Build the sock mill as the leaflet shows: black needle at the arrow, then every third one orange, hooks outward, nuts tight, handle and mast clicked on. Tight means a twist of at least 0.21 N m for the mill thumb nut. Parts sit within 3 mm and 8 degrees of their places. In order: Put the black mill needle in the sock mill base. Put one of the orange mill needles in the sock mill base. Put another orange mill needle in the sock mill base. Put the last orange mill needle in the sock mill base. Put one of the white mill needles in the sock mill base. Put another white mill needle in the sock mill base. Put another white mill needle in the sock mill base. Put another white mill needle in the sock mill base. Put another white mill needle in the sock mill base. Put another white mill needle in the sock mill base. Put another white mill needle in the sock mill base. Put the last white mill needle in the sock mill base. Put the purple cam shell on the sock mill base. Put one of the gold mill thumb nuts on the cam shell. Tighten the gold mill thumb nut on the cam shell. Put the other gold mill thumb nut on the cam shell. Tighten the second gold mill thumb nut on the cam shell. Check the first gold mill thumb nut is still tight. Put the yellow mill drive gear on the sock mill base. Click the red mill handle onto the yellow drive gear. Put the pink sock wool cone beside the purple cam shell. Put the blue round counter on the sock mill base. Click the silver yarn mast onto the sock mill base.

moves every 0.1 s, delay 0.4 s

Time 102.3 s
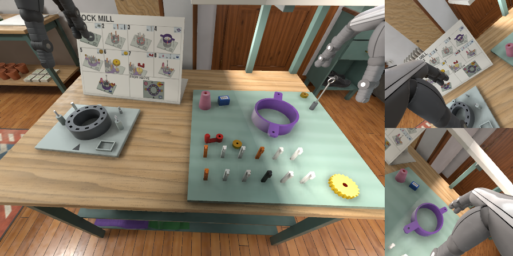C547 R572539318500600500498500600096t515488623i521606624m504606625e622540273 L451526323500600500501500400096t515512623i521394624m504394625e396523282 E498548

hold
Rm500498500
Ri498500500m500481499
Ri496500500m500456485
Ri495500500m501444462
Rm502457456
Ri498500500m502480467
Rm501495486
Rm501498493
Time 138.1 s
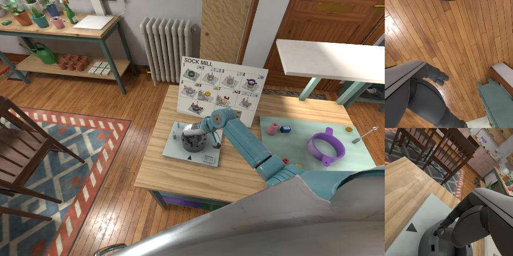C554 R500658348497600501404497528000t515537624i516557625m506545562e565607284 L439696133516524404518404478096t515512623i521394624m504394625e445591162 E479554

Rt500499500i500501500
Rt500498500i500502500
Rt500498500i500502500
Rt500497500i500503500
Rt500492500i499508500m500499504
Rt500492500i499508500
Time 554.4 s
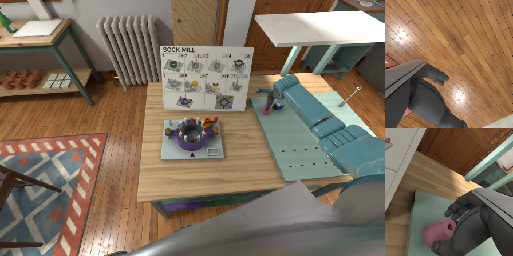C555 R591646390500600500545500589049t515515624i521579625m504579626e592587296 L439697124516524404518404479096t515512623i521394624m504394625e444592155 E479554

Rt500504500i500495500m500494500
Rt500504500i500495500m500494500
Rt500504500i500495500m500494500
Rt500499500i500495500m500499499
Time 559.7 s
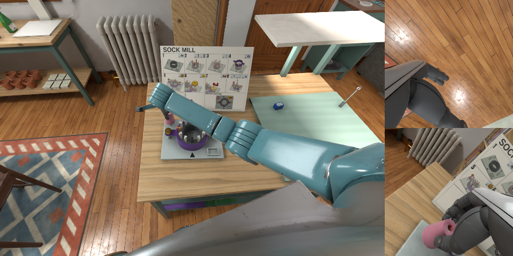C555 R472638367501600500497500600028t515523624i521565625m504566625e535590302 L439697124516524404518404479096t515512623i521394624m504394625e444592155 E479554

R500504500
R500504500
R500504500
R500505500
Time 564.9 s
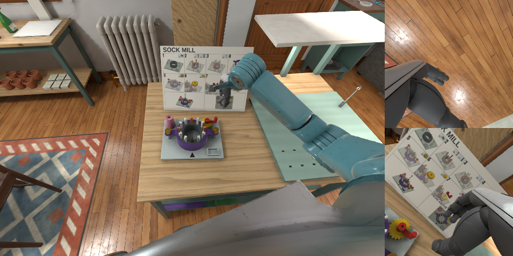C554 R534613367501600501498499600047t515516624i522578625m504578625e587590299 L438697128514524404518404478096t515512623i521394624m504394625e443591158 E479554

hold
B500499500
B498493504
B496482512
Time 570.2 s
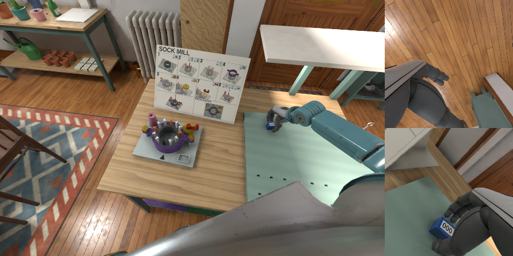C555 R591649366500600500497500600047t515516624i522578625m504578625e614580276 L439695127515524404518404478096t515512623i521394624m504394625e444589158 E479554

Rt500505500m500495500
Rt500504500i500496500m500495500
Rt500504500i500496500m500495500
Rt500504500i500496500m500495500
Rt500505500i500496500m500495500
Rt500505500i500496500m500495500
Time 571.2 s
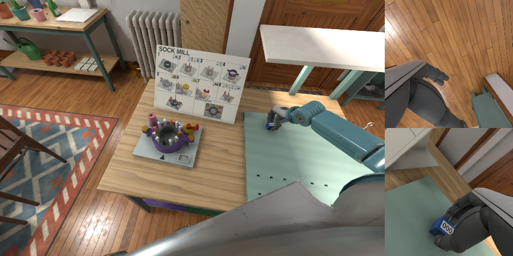C555 R591649366500600500497500600027t515525625i521568625m504567625e614580276 L439695127515524404518404478096t515512623i521394624m504394625e444589158 E479554

Rt500511497i500496498m501496498
Rt501517495i500493497m501494498
Rt501517495i500491497m500494498
hold
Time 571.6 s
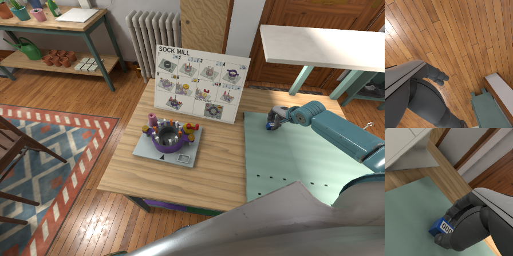C555 R591649366500600500497500600024t515526625i521565625m504565626e614580276 L439695127515524404518404478096t515512623i521394624m504394625e444589158 E479554

Rt501515496m500493498
hold
hold
R499490500
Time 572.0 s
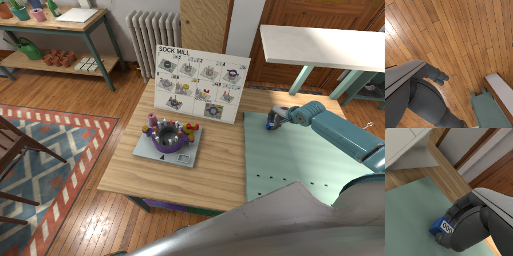C555 R591649366500600500497500600021t516529624i521565625m504565625e614580276 L439695127515524404518404478096t515512623i521394624m504394625e444589158 E479554

R496481499
R487479495500501500500
R475481490
R461483485500502500500
R452486481500503500500e491513496
R447489479500503500500
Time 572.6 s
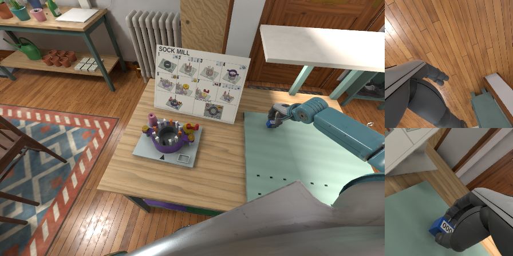C555 R590644366500600500497500600021t516529624i521565625m504564626e615578276 L439694127515524404518404478096t515512623i521394624m504394625e444589158 E479554

R446491479500504500500
R445492479500505501500
R445493479499505501500
R445495479499504500500
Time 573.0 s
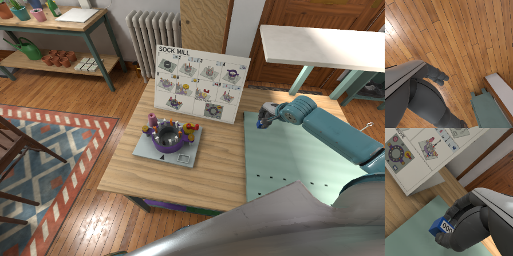C555 R573637359500600500500500600021t516529624i521565625m504564626e613581273 L439695127515524404518404478096t515512623i521394624m504394625e444589158 E479554

R445496479500504500500
R445496479500505500500
R446495478500505500500
R446496478500504500500e454517506
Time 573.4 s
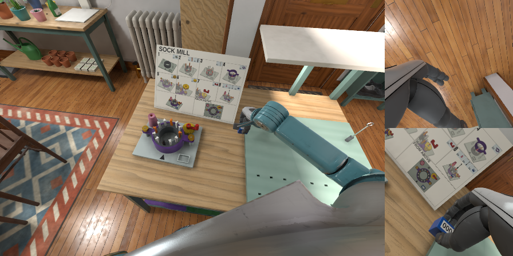C555 R549634349500600500507500600021t516529624i521565625m504564626e602592273 L439695127515524404518404478096t515512623i521394624m504394625e444589158 E479554

R445498479499504500500e452513505
R445500479499504500500e450510502
R445501479500504500500e450507499
R448505479500503500500e454505497
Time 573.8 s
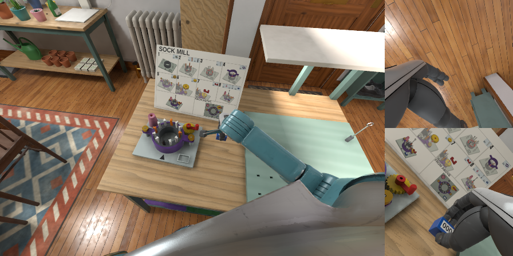C555 R526632340500600500514500599021t516529624i521565625m504564626e583602275 L439695127515524404518404478096t515512623i521394624m504394625e444589158 E479554

R453510481
R469518488
R486524495500500501500
R496526498
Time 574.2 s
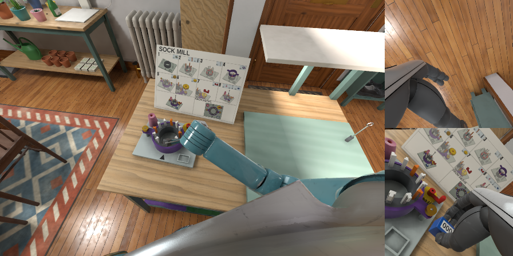C555 R502632331500600500521500598021t516529624i521565625m504564626e562607276 L439695127515524404518404478096t515512623i521394624m504394625e444589158 E479554

R499523499
R500513500
R501504500
Rt502515496m500493497
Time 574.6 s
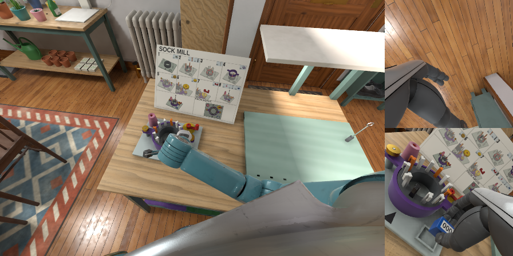C555 R491640326500600500521500598021t516529624i521565625m504564626e551608273 L439694127515524404518404478096t515512623i521394624m504394625e444589158 E479554

hold
hold
R499501500500500499500
R499502499499500498500
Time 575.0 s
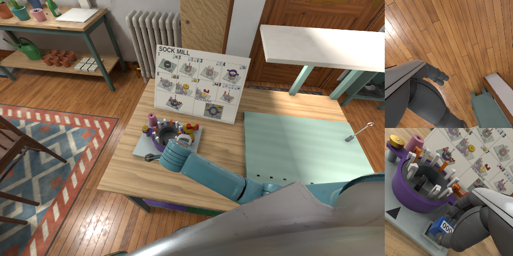C555 R491645326500600500521500598021t516529624i521565625m504564626e552608271 L439694127515524404518404478096t515512623i521394624m504394625e444589158 E479554

R499503499499500497500
R499503499
R499503499499500499500
R500503499
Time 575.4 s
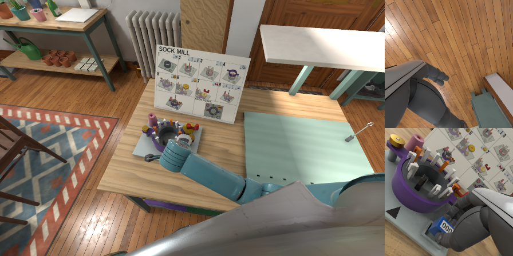C555 R491646326500600500521500598021t517528624i521565625m504564625e552608271 L439694127515524404518404478096t515512623i521394624m504394625e444589158 E479554

R500503500
R500503500
R500503500
R500503500
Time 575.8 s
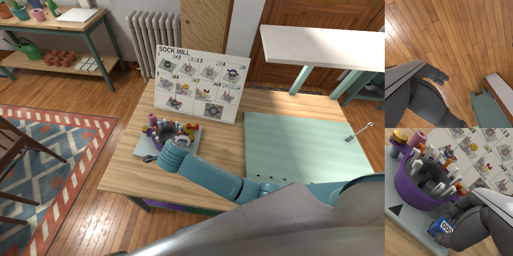C555 R490647326503600498521501598021t517528624i521565625m504564625e550608272 L439694127515524404518404478096t515512623i521394624m504394625e444589158 E479554

R500505500
R500506500
R500499500
hold
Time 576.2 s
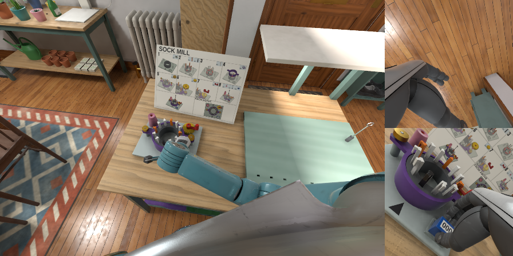C555 R490648326503600498521501598021t517528624i521565625m504564625e550608272 L439694127515524404518404478096t515512623i521394624m504394625e444589158 E479554

hold
hold
hold
hold
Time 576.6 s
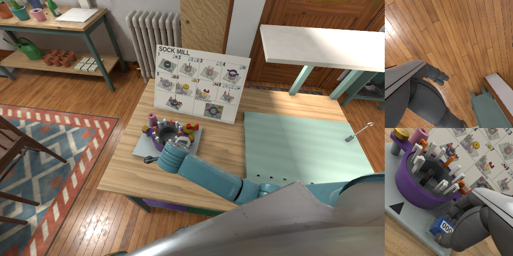C555 R490648326503600498521501598021t516528624i521564625m504564625e550608271 L439694127515524404518404478096t515512623i521394624m504394625e444589158 E479554

R500496499
R500493499
hold
hold
hold
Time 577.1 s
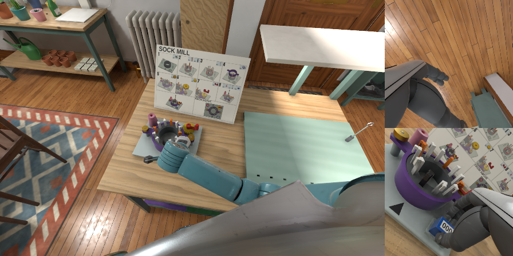C555 R490648326503600498521501598021t516528624i521564625m504564625e550608271 L439694127515524404518404478096t515512623i521394624m504394625e444589158 E479554

R500499500501500500500
R500499499502500501500
hold
R500502500
R500503500
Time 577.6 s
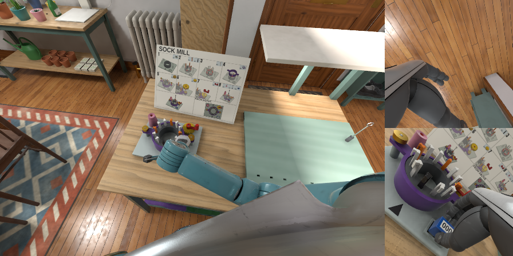C555 R490646325503600498521501598021t517528624i521565625m504564625e550608271 L439694127515524404518404479096t515512623i521394624m504394625e444589158 E479554

R500503500t500516496m500494498
R500503500
R500503500
R500504500
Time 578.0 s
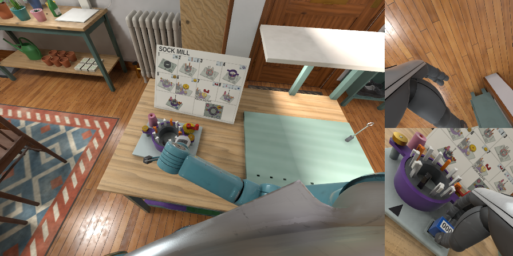C555 R490647325502600500521500598021t517528624i521565625m504564625e551608271 L439694127515524404518404478096t515512623i521394624m504394625e444589158 E479554

R501505500
R500500500
hold
hold
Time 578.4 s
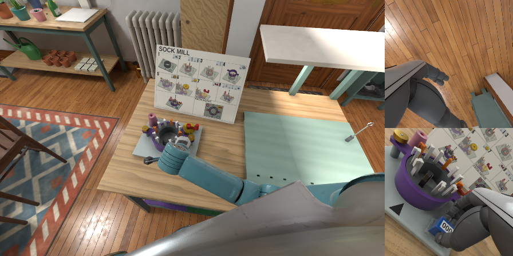C555 R490648325502600500521500598021t516529624i521565625m504564625e551608271 L439694127515524404518404478096t515512623i521394624m504394625e444589158 E479554

hold
hold
hold
R501498500
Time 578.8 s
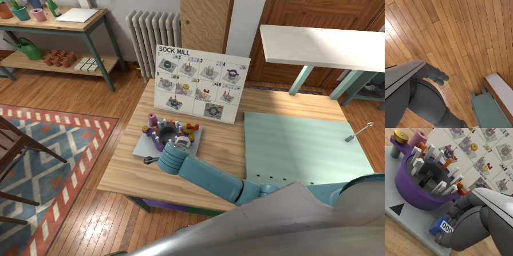C555 R490648325502600500521500598021t516529624i521565625m504564625e551608271 L439695127515524404518404478096t515512623i521394624m504394625e444589158 E479554

R501496500
hold
hold
hold
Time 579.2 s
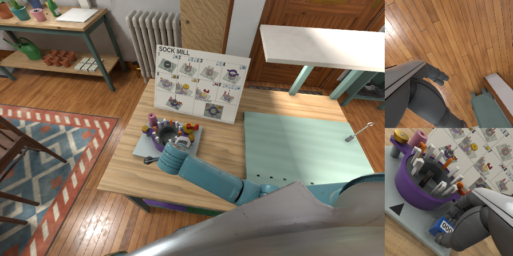C555 R490648325502600500521500598021t516529624i521565625m504564625e551608271 L439694127515524404518404478096t515512623i521394624m504394625e444589158 E479554

hold
R500500500501498501500
R501500500501496502500
R502501499501495502500
R501501500500496501500
hold
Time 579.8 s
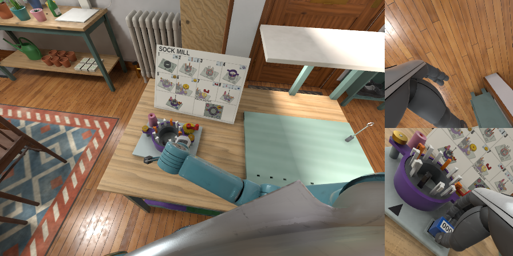C555 R490647325502600500521500598021t516529624i521565625m504564625e551608271 L439694127515524404518404478096t515512623i521394624m504394625e444589158 E479554

R500501501
R500502500
R500503500
R500504500
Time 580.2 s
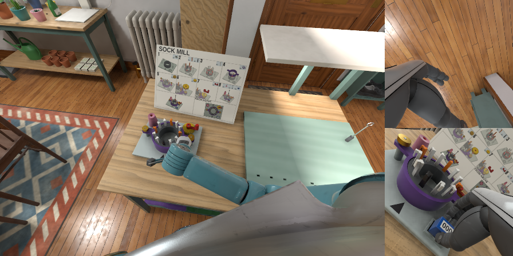C555 R491647325500600501515499599021t516529624i521565625m504564625e554609271 L439694127515524404518404478096t515512623i521394624m504394625e444589158 E479554

R500504500
R500505499
R500504500
hold
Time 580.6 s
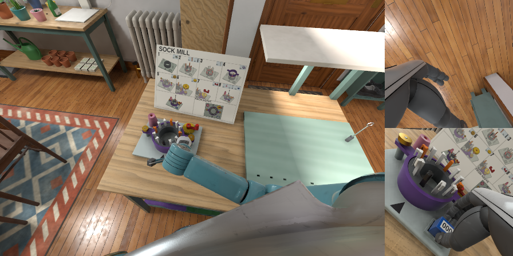C555 R491648326500600501515499599021t516529624i521565625m504564625e554609271 L439694127515524404518404478096t515512623i521394624m504394625e444589158 E479554

hold
Rt500512497i500494499m501495499
Rt500504499i500498499m500498499
Rt500499500i500501500m500501500
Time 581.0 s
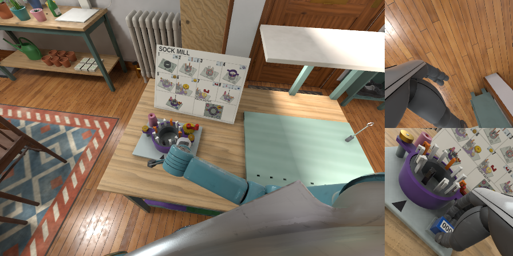C555 R490650325500600501515499599021t516529624i521565625m504564625e554609270 L439694127515524404518404478096t515512623i521394624m504394625e444589158 E479554

Rt500499500i500501500
Rt500498500i500502500m500502500
Rt500498500i500502500m500503500
Rt500494500i500506500m500507500
Rt499494500i500506500m500507500
Ri500504500
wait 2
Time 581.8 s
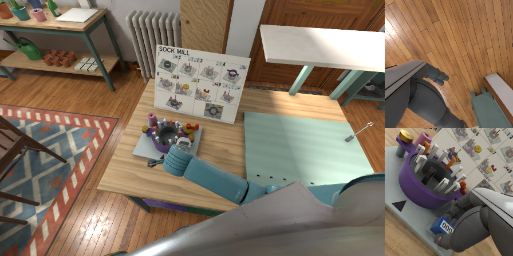C555 R491650326500600501515499599026t516526625i521567625m504567625e554609270 L439694127515524404518404478096t515512623i521394624m504394625e444589158 E479554

hold
R500483500
R500466500
R500459500
R500463499500500500500e495497509
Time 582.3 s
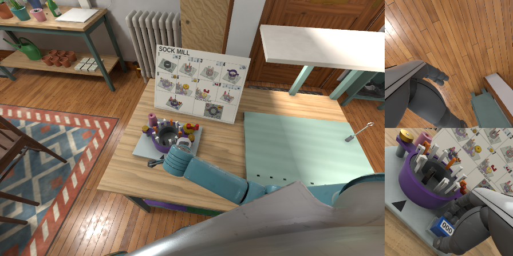C555 R491650326500600501515499599038t515520625i521573625m504573625e554609270 L439694127515524404518404478096t515512623i521394624m504394625e444589158 E479554

R500477499
R500492500
hold
hold
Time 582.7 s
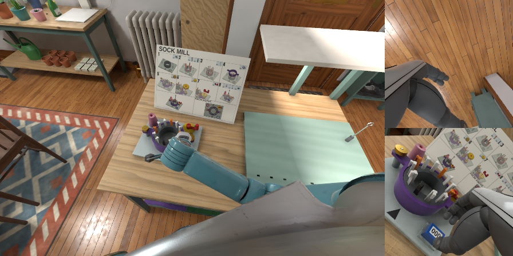C555 R491638326500600501515499599038t515520625i521573625m504573625e553608272 L439694127515524404518404478096t515512623i521394624m504394625e444589158 E479554

Ri500501501
R500500500t499497500i499505501m500496498
Rt500487501i498516502m501483487
Rt500477500i496522500m502471467
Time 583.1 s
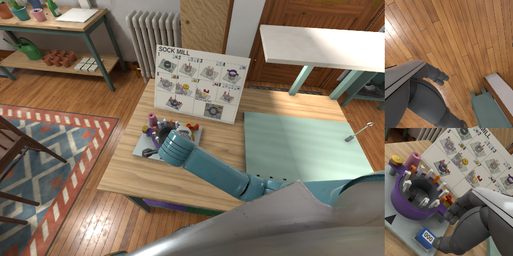C555 R491632325500600501515499599038t515520625i521573625m504574625e552608274 L439695127515524404518404478096t515512623i521394624m504394625e444589158 E479554

Rt501475499i495527497m502476458
Rt500479498i496518497m502488464
hold
Ri499503499m500499492
Rm500500497
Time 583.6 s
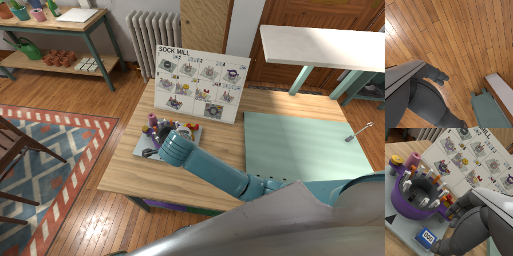C555 R491632325500600501515499599047t515509626i519587627m505556612e552608274 L439695127515524404518404478096t515512623i521394624m504394625e444589158 E479554

Rt500499500
Rt500499500m500500499
hold
R502500501t500507502i500492502
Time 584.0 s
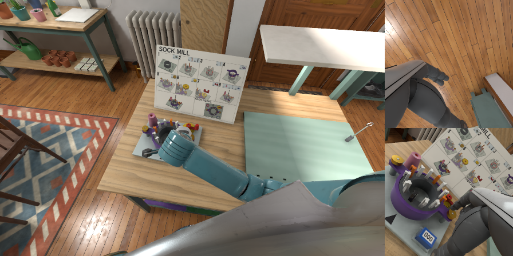C555 R491632325500600501515499599071t515489623i515605624m506544576e552608274 L439695127515524404518404478096t515512623i521394624m504394625e444589158 E479554

R511498506t500512502i500486502
R522495511i500483501
R534494518t500511500i500488500
R543493522t500508499i500489500
R550491526t500508499i500488500e540494509
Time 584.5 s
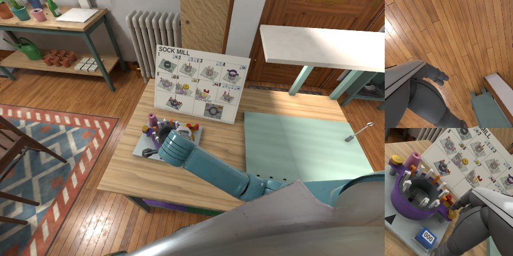C555 R491632326500600501515499599070t515489623i515604624m506544574e552608274 L439695127515524404518404478096t515512623i521394624m504394625e444589158 E479554

R553490528t500510500i500488500e542491510
R554490528t500512500i500488500e541489507
R554490528t500511500i500489500e539487505
R554490528t500510500i500495500e538485504
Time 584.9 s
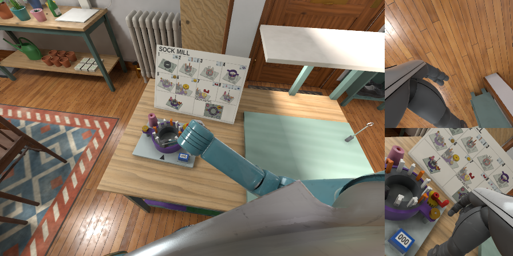C555 R504630333499600501515499599046t515503625i515586625m506544574e562607275 L439695127515524404518404478096t515512623i521394624m504394625e444589158 E479554

R554490527t500509500i500496500e537483503
R555490525t500501500i500496499
R556491522t501510498i501486497m500500498
R557492519t500503500i500499500m500500501
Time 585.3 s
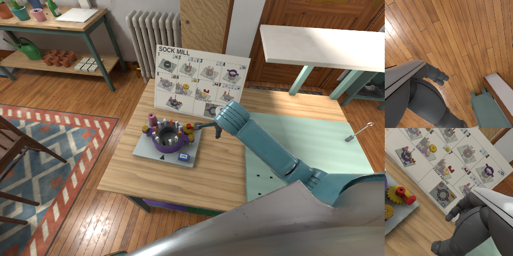C555 R527626345499600501515499599027t515516625i515571626m506543574e580602279 L439695127515524404518404478096t515512623i521394624m504394625e444589158 E479554

R558492517t500507499i500496499m500501500
R560493514t501513497i501492497m500500498
R560494511t500500501i500504501m500500501
R560494507t500497501i499507502m500500501
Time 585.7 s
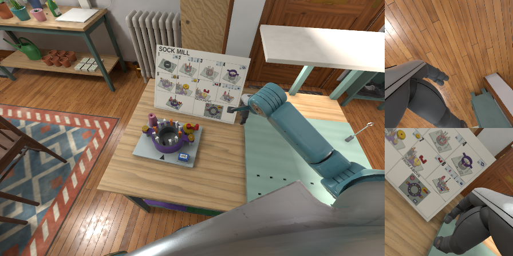C555 R551621356499600501515499599017t515522624i516564625m506543574e595595279 L439695127515524404518404479096t515512623i521394624m504394625e444589158 E479554

R561495504m500500502
R561496501
R561497498499500499500
R561497495
